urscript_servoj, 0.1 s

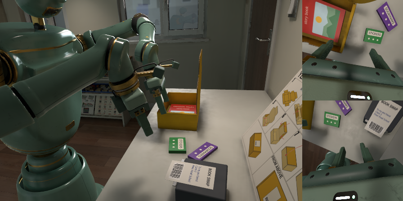R joints 93 48 -67 108 117 -106 56, 555 -190 172, 21 23 -95, 57 -82 -7, 43. L joints 123 20 -113 101 112 -82 111, 554 70 124, 27 3 -96, 10 -99 0, 106. Torso joints 202. Base. Camera 716 -659 440, -26 89 -37, 96 26 -6
servoj([1.6283, 0.8439, -1.1749, 1.8824, 2.0461, -1.8514, 0.9854]) # right
rq_move(156) # right
servoj([2.1521, 0.3442, -1.9792, 1.7699, 1.9470, -1.4310, 1.9329]) # left
rq_move(10) # left
set_torso([0.202])
set_base([0.000, 0.000, 0.0000])

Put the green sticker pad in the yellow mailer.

servoj([1.6174, 0.9237, -1.1329, 1.8315, 2.1398, -1.8790, 0.7953]) # right
rq_move(149) # right
servoj([2.1219, 0.2032, -1.9609, 1.6249, 1.9918, -1.4435, 1.9463]) # left
rq_move(0) # left
set_base([0.000, 0.000, -0.0002])
